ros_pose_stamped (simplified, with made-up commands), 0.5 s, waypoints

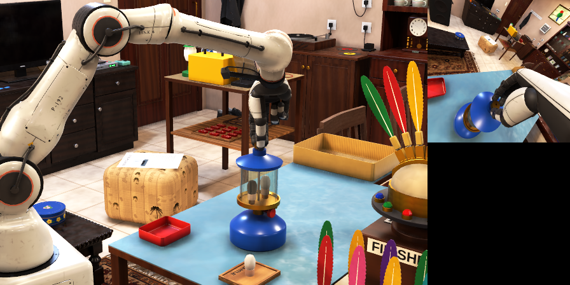R 727 2 1069, 1 -1 -100, 60 80 0, 16, tips 22 47 177, 34 85 178, 8 83 178, -14 61 79, -31 59 72. Camera -313 -1223 1549, 56 77 -29, 81 -59 0
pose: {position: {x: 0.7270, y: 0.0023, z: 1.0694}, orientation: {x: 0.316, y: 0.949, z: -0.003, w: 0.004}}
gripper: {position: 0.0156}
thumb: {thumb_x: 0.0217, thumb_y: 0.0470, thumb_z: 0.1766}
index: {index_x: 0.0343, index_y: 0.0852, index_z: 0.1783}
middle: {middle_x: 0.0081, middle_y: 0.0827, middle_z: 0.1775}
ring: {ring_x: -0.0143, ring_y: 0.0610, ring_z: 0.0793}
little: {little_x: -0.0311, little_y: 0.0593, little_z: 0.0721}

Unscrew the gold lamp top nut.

pose: {position: {x: 0.7265, y: 0.0029, z: 1.0684}, orientation: {x: 0.127, y: 0.992, z: 0.001, w: -0.002}}
gripper: {position: 0.0009}
thumb: {thumb_x: 0.0227, thumb_y: 0.0690, thumb_z: 0.1697}
index: {index_x: 0.0317, index_y: 0.0740, index_z: 0.1748}
middle: {middle_x: 0.0084, middle_y: 0.0736, middle_z: 0.1733}
ring: {ring_x: -0.0145, ring_y: 0.0614, ring_z: 0.0787}
little: {little_x: -0.0304, little_y: 0.0593, little_z: 0.0722}
